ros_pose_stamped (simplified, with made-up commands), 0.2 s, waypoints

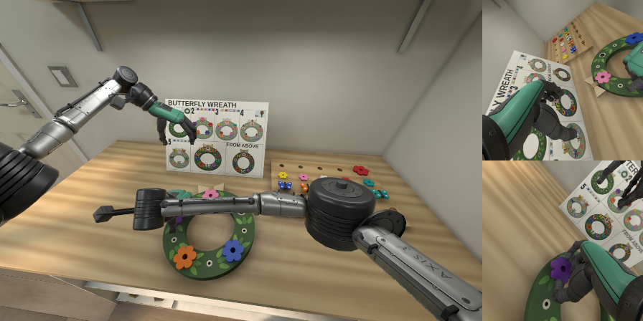R 412 216 34, 0 1 -100, 98 19 0, 29, tips 17 17 107, 16 77 107, 6 45 63, -10 42 56, -22 41 51. L 620 251 178, 0 0 -100, -14 99 0, 78, tips 15 0 124, 21 -93 125, 4 -93 125, -12 -93 122, -27 -91 108. Base. Head 3 32. Camera 148 5 481, 78 4 -63, 5 -100 -1
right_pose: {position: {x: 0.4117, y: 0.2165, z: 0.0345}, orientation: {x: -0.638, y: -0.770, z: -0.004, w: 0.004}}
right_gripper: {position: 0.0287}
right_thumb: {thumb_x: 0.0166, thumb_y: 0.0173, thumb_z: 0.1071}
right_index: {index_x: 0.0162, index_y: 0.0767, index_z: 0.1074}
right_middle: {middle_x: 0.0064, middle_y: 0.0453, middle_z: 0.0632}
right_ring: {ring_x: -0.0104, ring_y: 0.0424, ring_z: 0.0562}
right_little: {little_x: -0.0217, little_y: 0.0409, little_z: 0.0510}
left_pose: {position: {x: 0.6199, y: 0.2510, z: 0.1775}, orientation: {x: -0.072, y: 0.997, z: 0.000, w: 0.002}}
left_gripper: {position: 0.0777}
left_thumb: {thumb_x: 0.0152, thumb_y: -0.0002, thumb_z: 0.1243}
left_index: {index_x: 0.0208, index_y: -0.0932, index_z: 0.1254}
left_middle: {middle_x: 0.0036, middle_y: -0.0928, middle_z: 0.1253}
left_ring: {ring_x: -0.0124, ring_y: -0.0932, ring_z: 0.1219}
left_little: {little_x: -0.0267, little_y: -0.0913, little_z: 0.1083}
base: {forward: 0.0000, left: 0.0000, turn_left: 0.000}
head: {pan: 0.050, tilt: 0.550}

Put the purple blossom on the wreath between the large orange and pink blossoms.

right_pose: {position: {x: 0.4120, y: 0.2167, z: 0.0291}, orientation: {x: -0.630, y: -0.777, z: -0.008, w: 0.006}}
right_gripper: {position: 0.0136}
right_thumb: {thumb_x: 0.0164, thumb_y: 0.0232, thumb_z: 0.1057}
right_index: {index_x: 0.0171, index_y: 0.0701, index_z: 0.1056}
right_middle: {middle_x: 0.0065, middle_y: 0.0445, middle_z: 0.0637}
right_ring: {ring_x: -0.0106, ring_y: 0.0426, ring_z: 0.0560}
right_little: {little_x: -0.0213, little_y: 0.0409, little_z: 0.0510}
left_pose: {position: {x: 0.6199, y: 0.2511, z: 0.1775}, orientation: {x: -0.072, y: 0.997, z: 0.000, w: 0.002}}
left_gripper: {position: 0.0779}
left_thumb: {thumb_x: 0.0152, thumb_y: 0.0002, thumb_z: 0.1244}
left_index: {index_x: 0.0207, index_y: -0.0932, index_z: 0.1250}
left_middle: {middle_x: 0.0037, middle_y: -0.0928, middle_z: 0.1252}
left_ring: {ring_x: -0.0124, ring_y: -0.0934, ring_z: 0.1219}
left_little: {little_x: -0.0274, little_y: -0.0947, little_z: 0.1066}
base: {forward: -0.0001, left: 0.0001, turn_left: 0.000}
